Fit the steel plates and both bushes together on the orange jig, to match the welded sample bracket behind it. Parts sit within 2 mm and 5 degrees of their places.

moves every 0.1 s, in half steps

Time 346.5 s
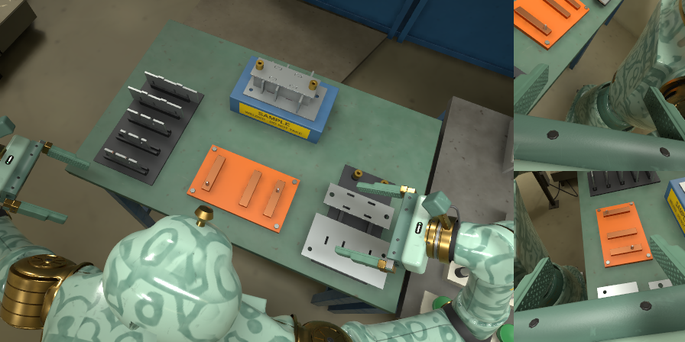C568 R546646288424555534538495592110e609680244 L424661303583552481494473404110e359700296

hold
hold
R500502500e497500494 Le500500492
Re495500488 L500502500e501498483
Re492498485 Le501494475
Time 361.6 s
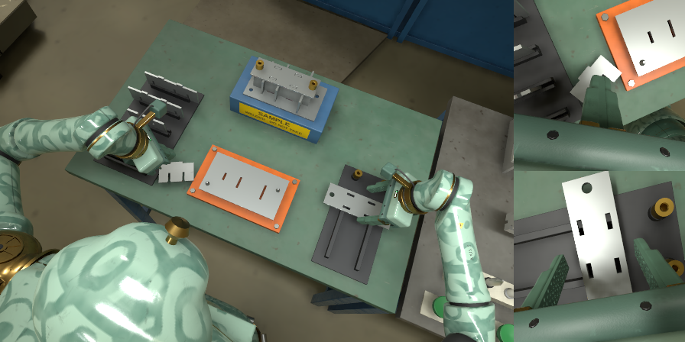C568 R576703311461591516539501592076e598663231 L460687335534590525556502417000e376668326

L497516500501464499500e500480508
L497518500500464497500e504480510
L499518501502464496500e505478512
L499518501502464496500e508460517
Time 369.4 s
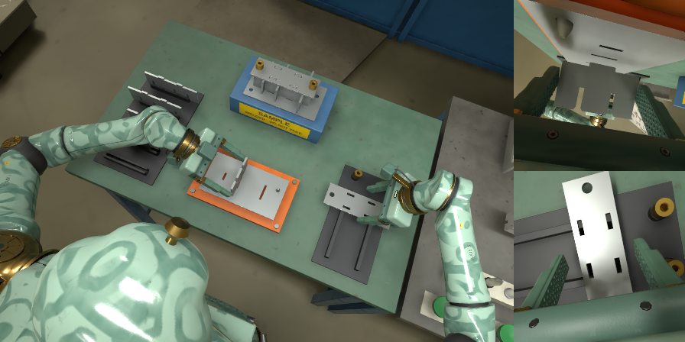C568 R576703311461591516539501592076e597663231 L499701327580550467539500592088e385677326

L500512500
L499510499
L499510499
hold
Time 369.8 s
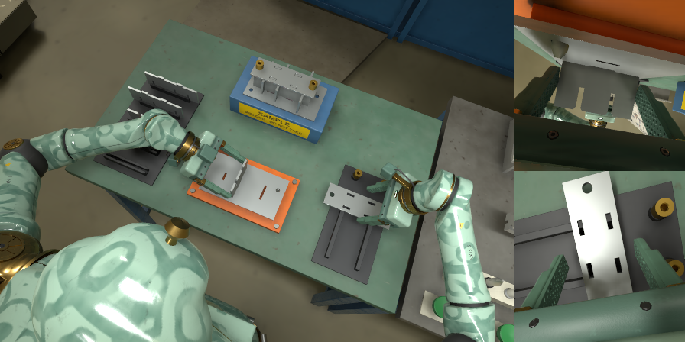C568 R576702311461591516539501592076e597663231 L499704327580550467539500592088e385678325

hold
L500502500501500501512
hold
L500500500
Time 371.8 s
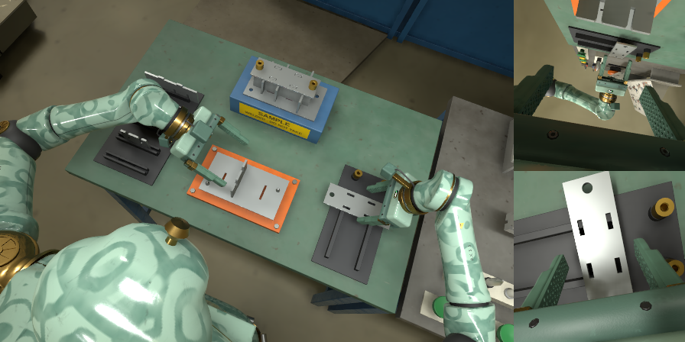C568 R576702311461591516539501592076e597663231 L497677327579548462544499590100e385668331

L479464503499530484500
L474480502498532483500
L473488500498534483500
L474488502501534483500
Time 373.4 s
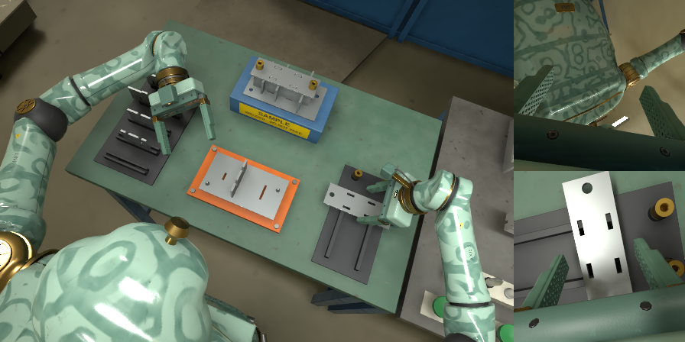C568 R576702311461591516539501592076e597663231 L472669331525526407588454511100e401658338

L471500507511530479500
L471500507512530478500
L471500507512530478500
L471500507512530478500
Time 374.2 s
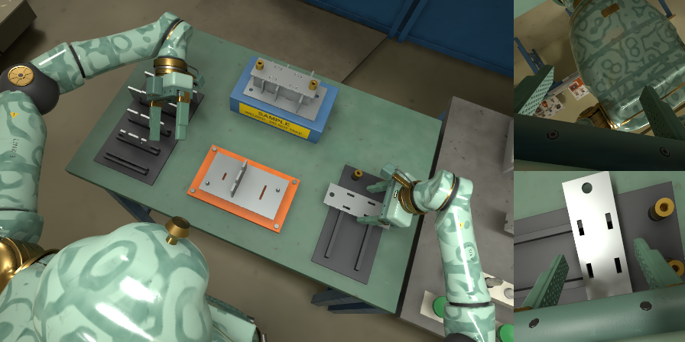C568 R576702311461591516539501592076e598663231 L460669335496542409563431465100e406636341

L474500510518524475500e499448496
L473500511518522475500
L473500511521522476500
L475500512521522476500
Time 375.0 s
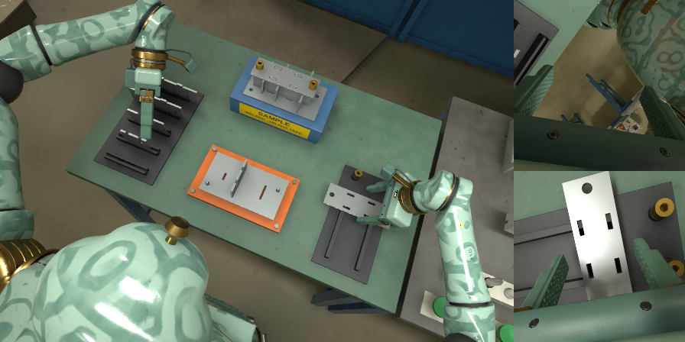C568 R576703311460590516539501592076e597663231 L449669341490570429517431430097e397624339

L477500513522518474497
L478502512522516474488
L478502512522514474500
L480504513522514474487
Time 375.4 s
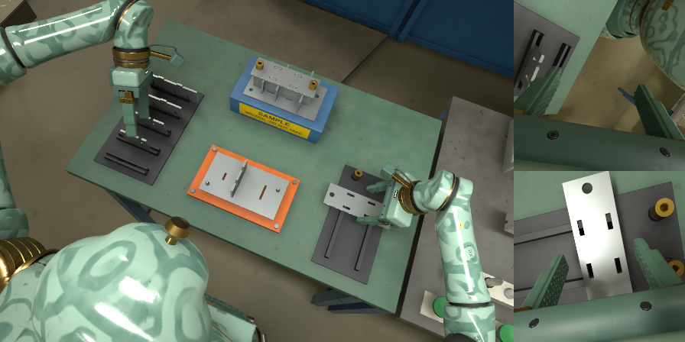C568 R576703311460590516539501592076e597663231 L444670344497582443495443418072e387624336

L480504513524512473500
L480504513524510473487
L481506515524510473500
L481506515524510473487
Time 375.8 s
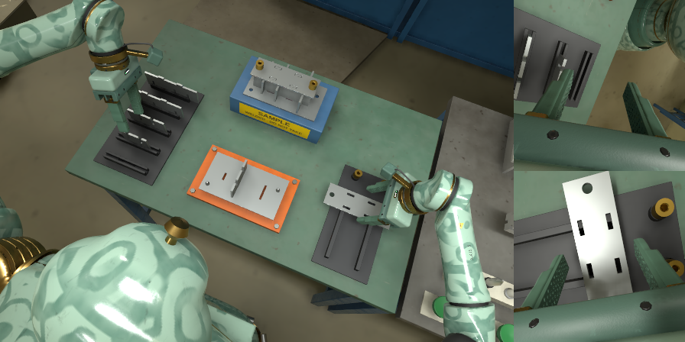C568 R576702311460590516539501592076e597663231 L440671348511591459478462410046e375626331

L482504513525508471500
L482504513525508471487
L481504515524510473500
L482508513522510474491
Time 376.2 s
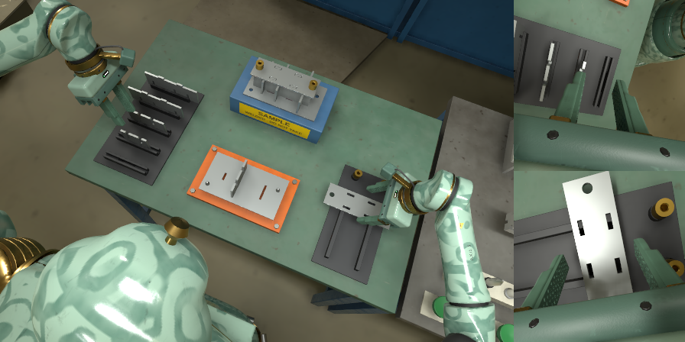C568 R576702311460590516539501592076e597663231 L436672351528593475465486407024e363631324

L485530511521508476500
L487556509518506481500
L491576505509502489500
L499582501
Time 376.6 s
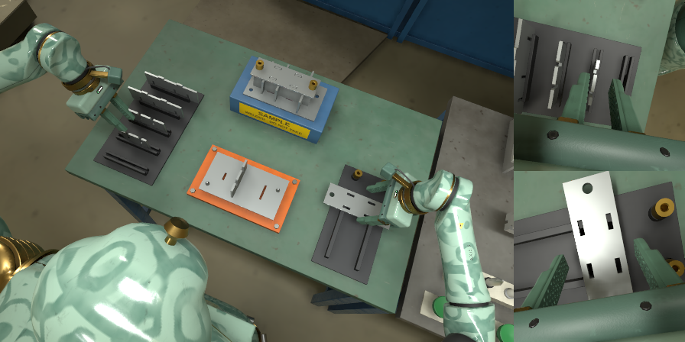C568 R576702311461591516539501592076e597663231 L434686353538591483461499408024e356637317

L500570500
L499546499
L499522499
hold
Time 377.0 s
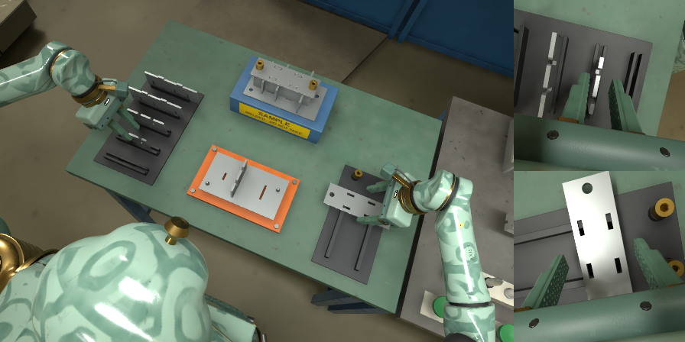C568 R576702311461591516539501592076e597663231 L434695353538591483461499408024e356640317

hold
hold
L500512500501500499500
L499524501
L499528501
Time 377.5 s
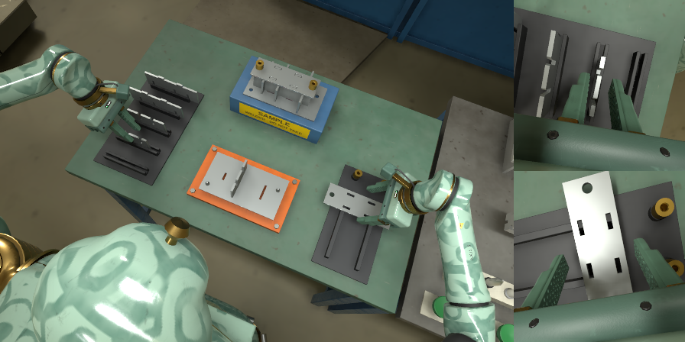C568 R576702311461591516539501592076e597663231 L433698353538591484461500408024e356641317

L500528500501498501500
L500526500
L499520499
L499510499
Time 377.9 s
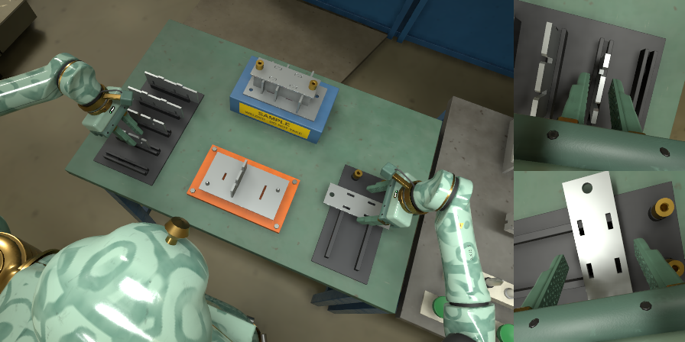C568 R576702311461591516539501592076e597663231 L433703353538591484462500408024e356642318

hold
hold
L500500500500500500476
hold
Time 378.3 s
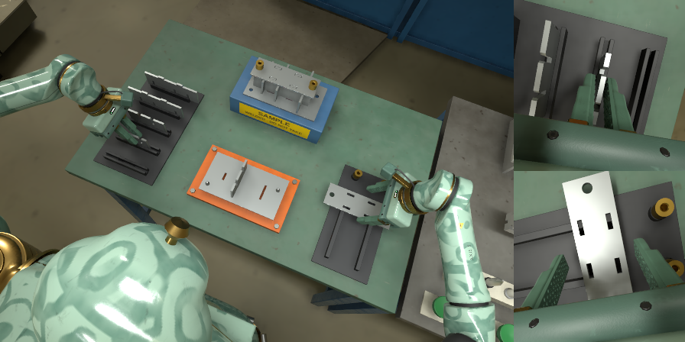C568 R576702311461591516539501592076e597663231 L433704353538591485462500408004e356642318

hold
hold
L500484500
L500458500
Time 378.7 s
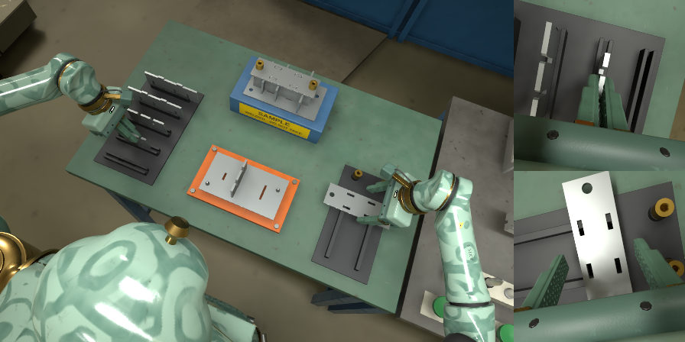C568 R576703311461591516539501592076e597663231 L433702353538591484462500408004e356642318

L501432499e497476497
L507416496501496499500e497472497
L519422491500486500500
L533450486500474500500
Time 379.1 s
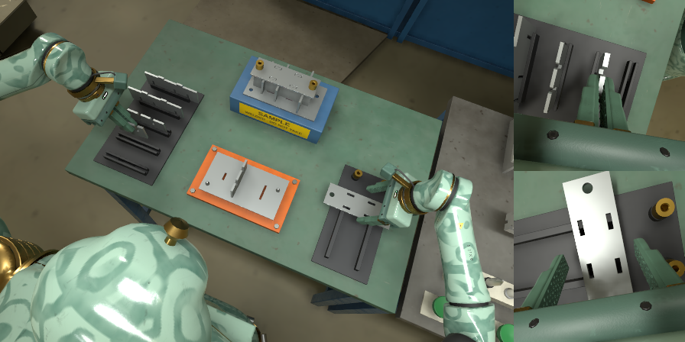C568 R576703311461591516539501592076e597663231 L437686352539591488470500405004e356637317

L545474484500468500500
L546490482499466499500
L546494482500464497500
L545496481501462499500
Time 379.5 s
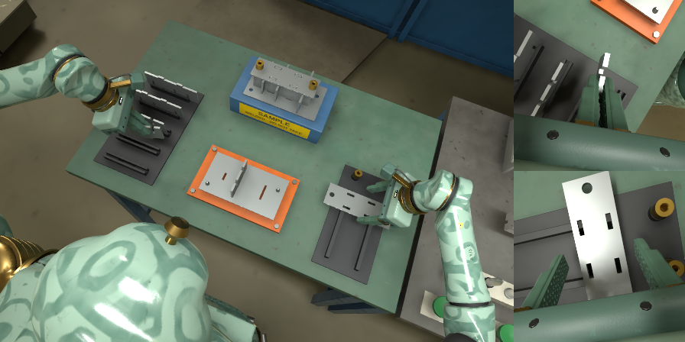C568 R576703311461591516539501592076e597663231 L447683348541591499496501400004e358637319

L545494481500464500500
L546494482500464500500
L546496482500464500500
L543496482499464499500
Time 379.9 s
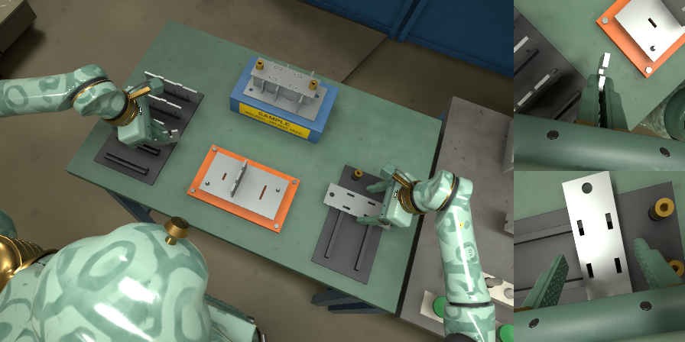C568 R576703311461591516539501592076e597663231 L457683345540591510523501403004e363636324

L543496482499464499500e540490529
L543496482501462499500e547486531
L543496482501462499500
L543498482500464500500
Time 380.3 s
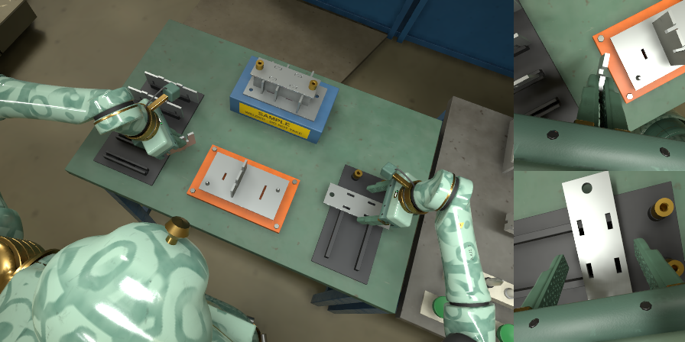C568 R576702311461591516539501592076e597663231 L467682341536591522550501413004e373634331

L543500482500464500500
L543498482500464500500
L542498481500464500500
L542498481500464500500
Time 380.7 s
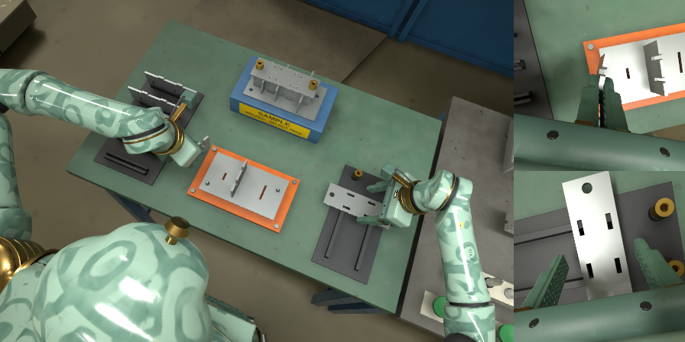C568 R576703311461591516539501592076e597663231 L477682337529591531572501430004e389632338

L543498479500464500500
L543498479500464500500
L542504481500464500500
L539512483500466500500
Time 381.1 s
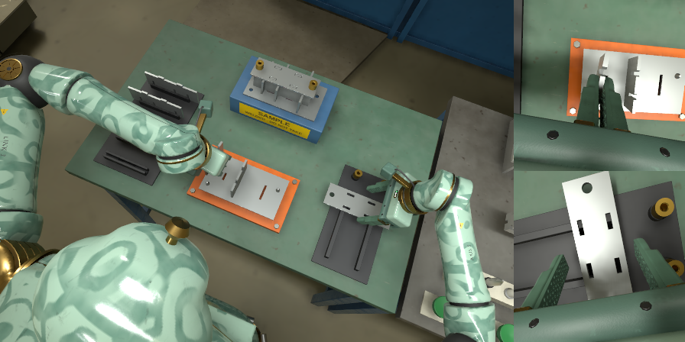C568 R576703311461591516539501592076e597663231 L487683333519591537588501453004e407630341

L530528486500474500500
L516546491501486499500
L504550496
L500542497
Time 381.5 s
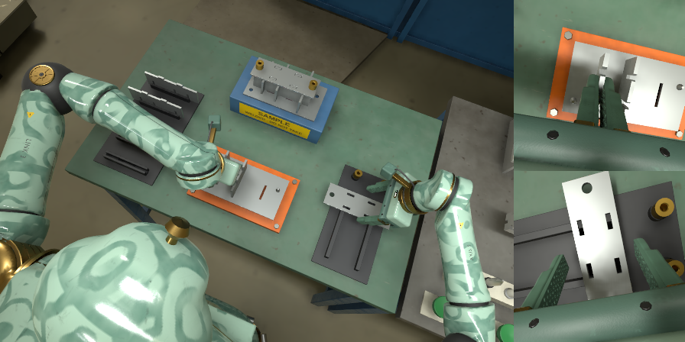C568 R576703311461591516539501592076e597663231 L490693332516591539592501461004e416635341

L500526497
L499510499
hold
L499498499
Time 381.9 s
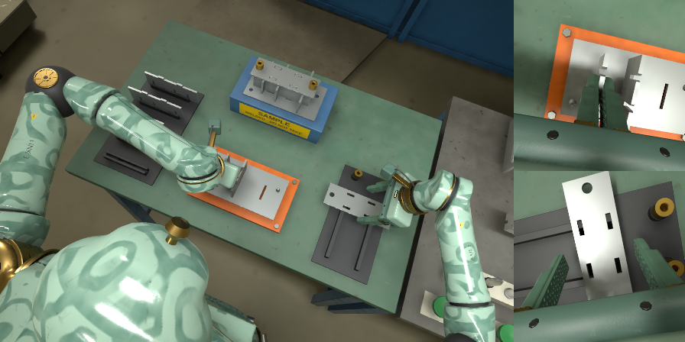C568 R576702311461591516539501592076e597663231 L490696332516591539592501461004e416637341

hold
L503502500
L504508502497498500500
L503512500
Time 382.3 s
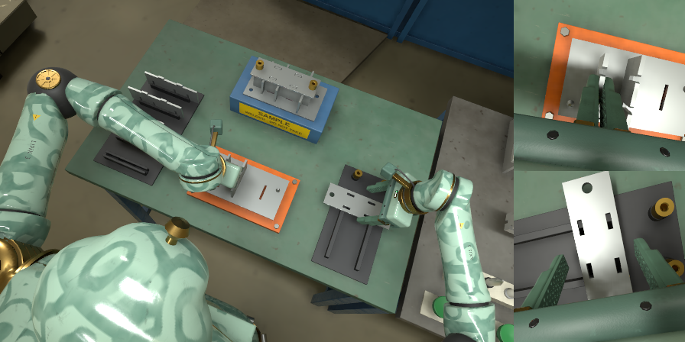C568 R576703311461591516539501592076e597663231 L491697332516591538592500462004e417638341

L500510500
L499510499
L499510499
L499506499
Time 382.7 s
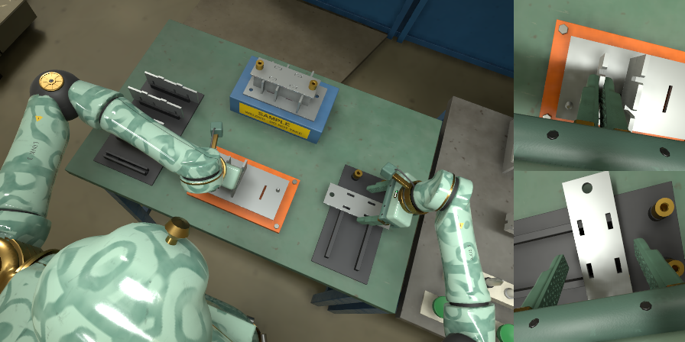C568 R576703311461591516539501592076e597663231 L491700332516591538592500462004e417640341

L500502500
hold
hold
L500500500500500500513
hold
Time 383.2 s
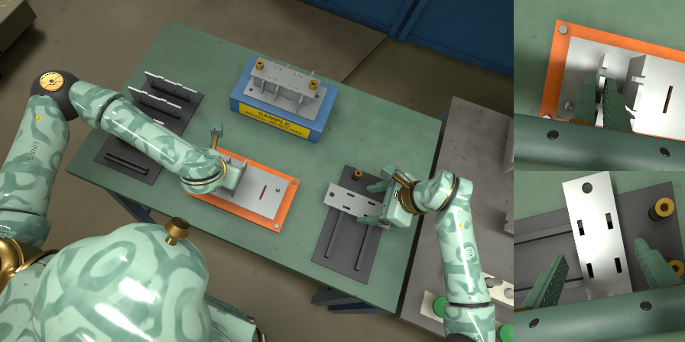C568 R576703311461591516539501592076e597663231 L491700332516591539592500462017e417640341

L499496499
L499474499
L497450500500502500500
L488442505500510500500
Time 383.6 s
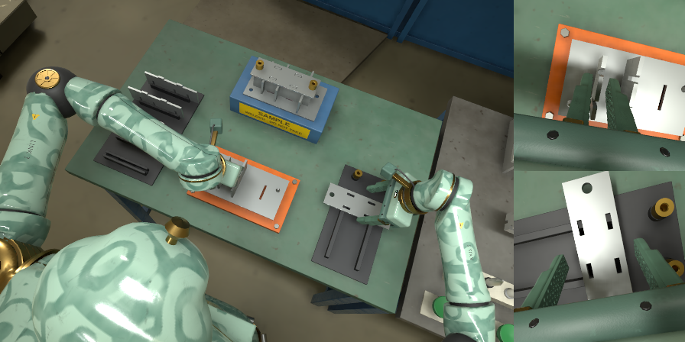C568 R576703311461591516539501592076e597663231 L490694332516591538592500461017e416637341

L480444513500520500500
L471466521500528500500
L465490527500532500500
L460500528500534500500
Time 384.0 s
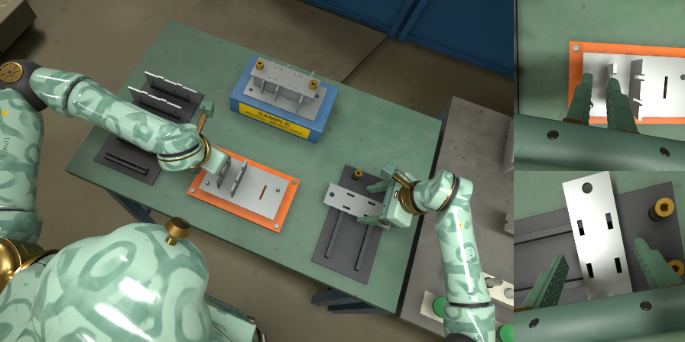C568 R576703311460590516539501592076e597663231 L484687337523591535583500444017e403633341

L460500528500536500503
L460498528501536499500
L460498528501536499500
L460500528500536500500
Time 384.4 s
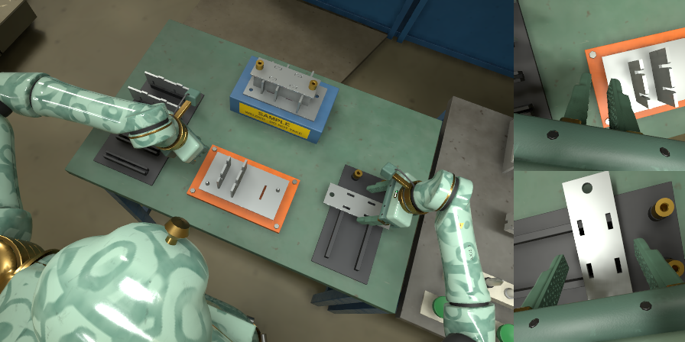C568 R576702311460590516539501592076e597663231 L476687343532591527564500423020e386636337

L460500528500536500500
L461500525500536500500
L461500525500534500500
L462500526500534500500
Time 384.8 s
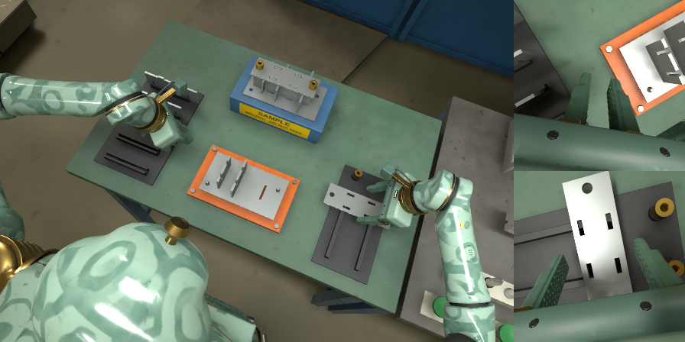C568 R576702311461590516539501592076e597663231 L467687349538591518541500409020e374637332

L460498528500536500500
L459498526500536500500
L459498526500536500503
L459500526500536500500
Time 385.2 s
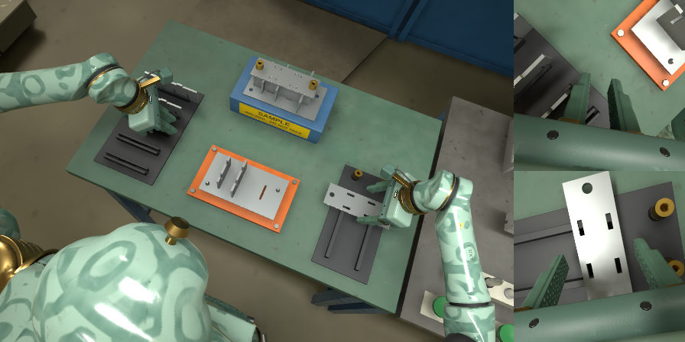C568 R576702311461590516539501592076e597663231 L458687355541591506515500401023e367637327

L459500526501536499500
L459498526501536499500e490492492
L458498525500536500500
L458500525500536500500
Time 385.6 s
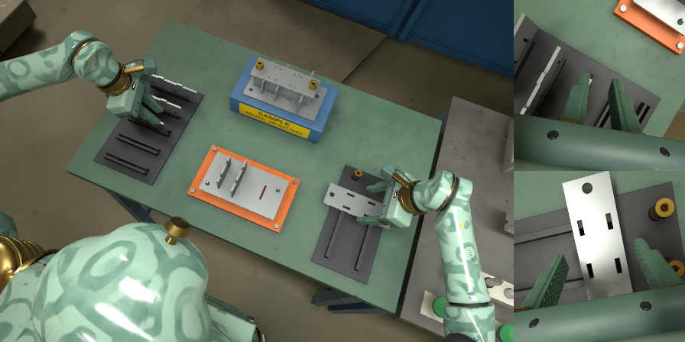C568 R576703311461591516539501592076e598663231 L449687361542591495488500401023e364636325

L459502526500536500500
L462514524500532500500
L469526520500526500500
L481532512501516501500
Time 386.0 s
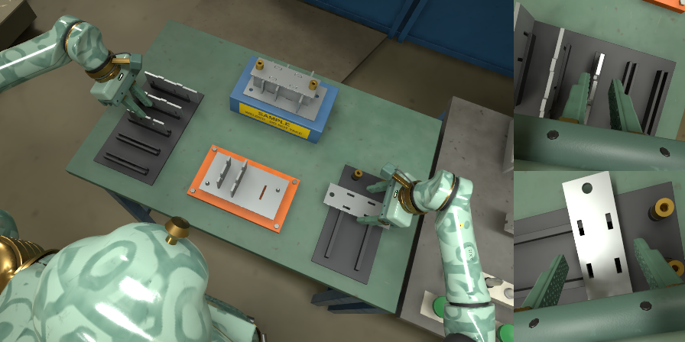C568 R576702311461591516539501592076e598663231 L440690366540590485464500407023e365637326

L493532504501508501500
L497520500
hold
hold
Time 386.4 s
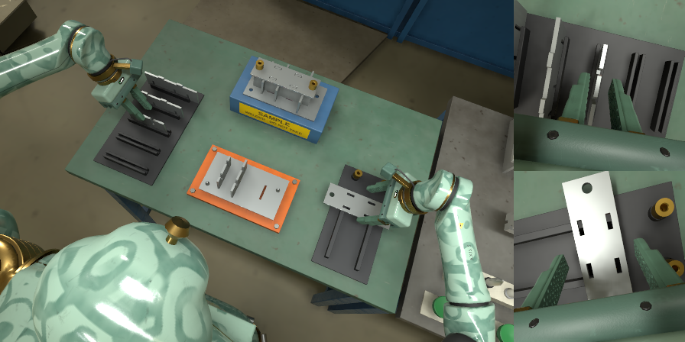C568 R576702311461591516539501592076e598663231 L439695367539591483461500408023e366639326

hold
L500510500
L500524500500498500500
L499530499
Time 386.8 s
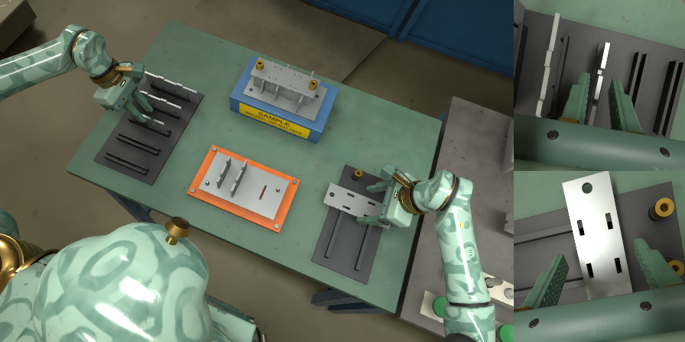C568 R576703311461591516539501592076e598663231 L439699367539591484462500408023e366640326

L499528499
L500524500
L500520500
L500510500
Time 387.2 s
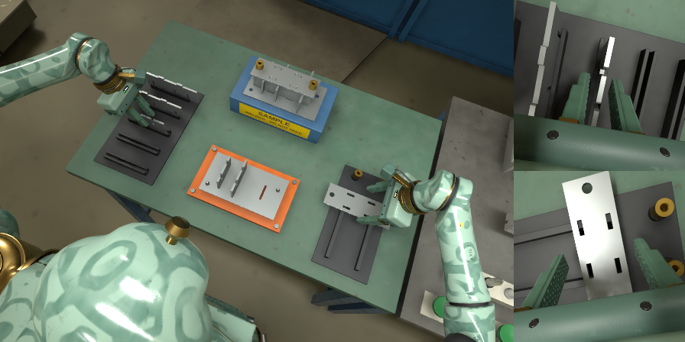C568 R576703311461591516539501592076e598663231 L439704367539591484462500408023e366642326

L499502499
hold
L499500499500500500477
hold
hold
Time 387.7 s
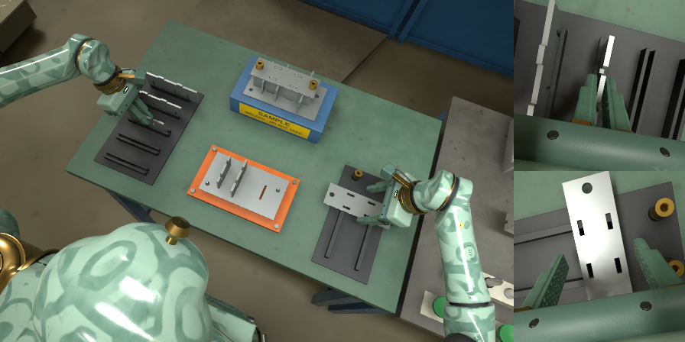C568 R576702311461591516539501592076e598663231 L439704367539591484462500408004e366642326

hold
L500484500
L500458500
L503432497503498500500
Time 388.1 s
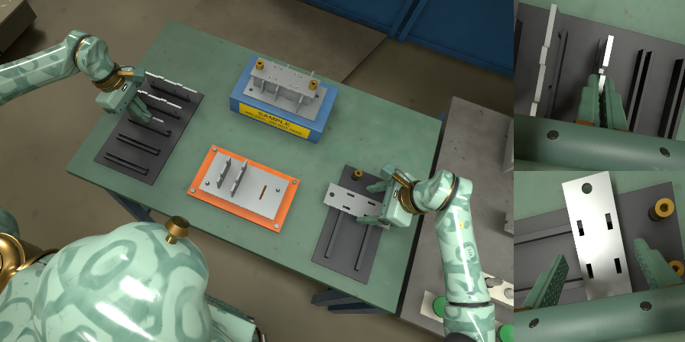C568 R576703311461591516539501592076e598663231 L439700367539591484462500408004e366641326

L507414493503494500500
L522422485500486500500
L544446474499476499500
L557472465500468500500e506484503
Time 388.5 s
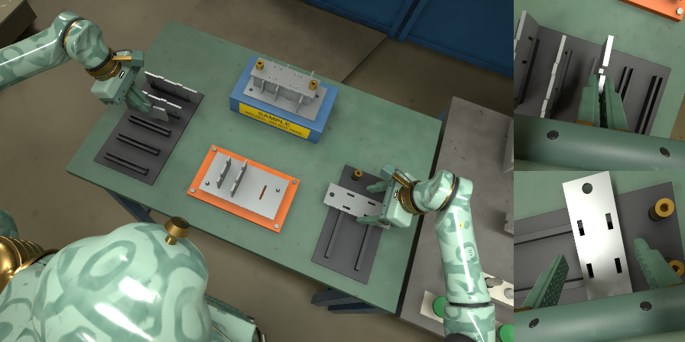C568 R576702311461591516539501592076e598663231 L444685364540591489472501404004e365636326

L563486462500464500500e508490506
L563492462499464499500
L561496463499464499500
L561494463500464500500
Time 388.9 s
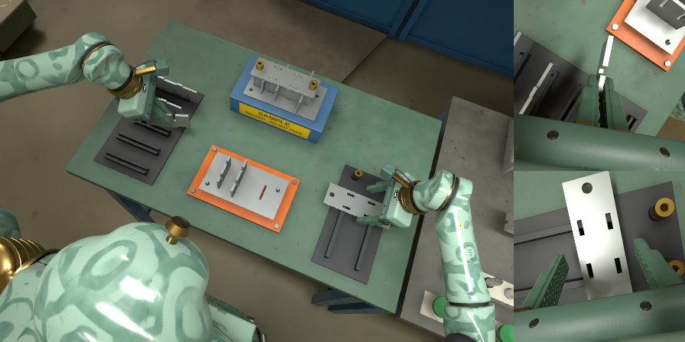C568 R576703311461591516539501592076e598663231 L458683356542591500500501400004e369635328

L560494462500464500500
L560494462499464499500
L558496463499464499500
L560496465500462500500
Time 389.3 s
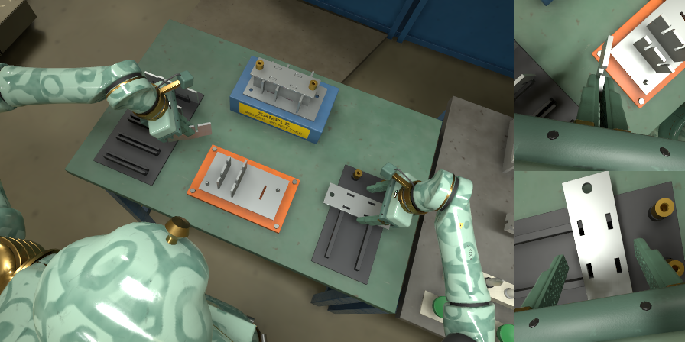C568 R576702311461591516539501592076e598663231 L472682348540591512527500404004e378634333

L560496462500462500500
L560496462500464500500
L560498462500464500500
L558498463500464500500
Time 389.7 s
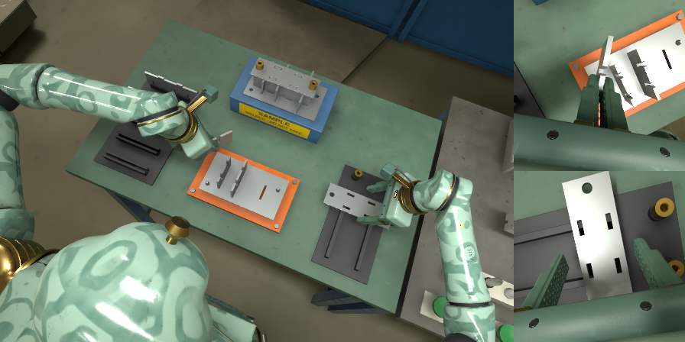C568 R576703311461591516539501592076e598663231 L486682340535591523553501415004e395631339

L558498463500464500500
L558496463500464500500
L557498462500464500500
L557498462501464499500
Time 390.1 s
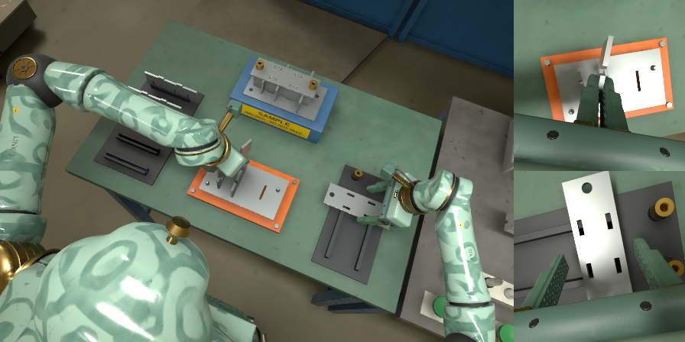C568 R576703311461591516539501592076e598663231 L499682332527591531574501433004e416629341

L559498460501464499500
L557502462500464500500
L553512463500466500500
L541526471499476499500
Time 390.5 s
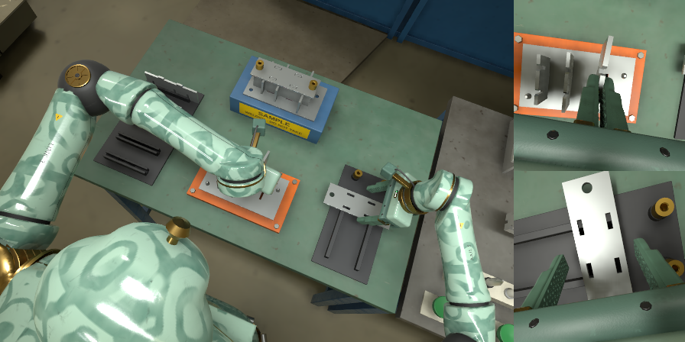C568 R576703311461591516539501592076e598663231 L512683324518591538590501456004e438627336

L522544483499486499500
L507550493
L501544499
L499528499500500500500
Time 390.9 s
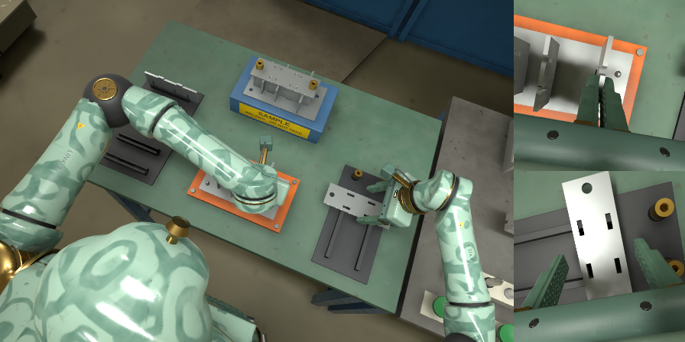C568 R576703311461591516539501592076e598663231 L515694322516591539592500462004e444634335

L499510499
hold
hold
L497506500503500497500
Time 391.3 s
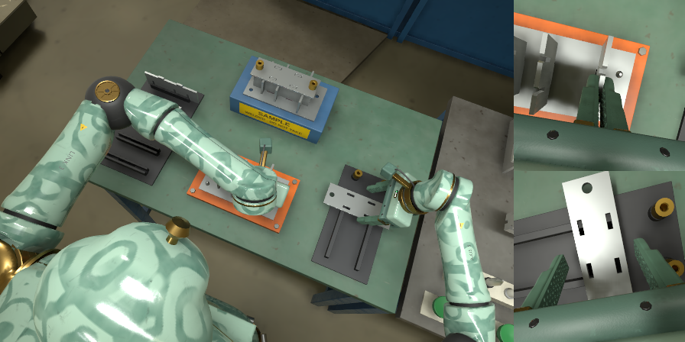C568 R576703311461591516539501592076e598663231 L515695322516591539592501462004e444634335

L496514498504502496500
L499514499e500500500
L499510499e503492497
L499508499e503492497
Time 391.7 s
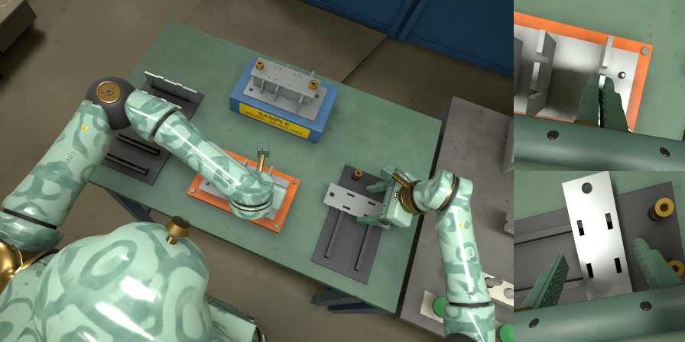C568 R576702311461591516539501592076e598663231 L515699322517590540592500461004e444635335

L499508499e503494497
hold
hold
hold
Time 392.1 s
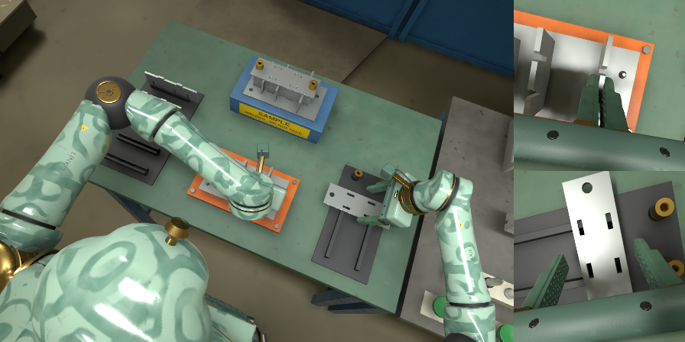C568 R576703311461591516539501592076e597663231 L515700322518590540592500461004e444634335

L499502499501500501513
hold
hold
hold
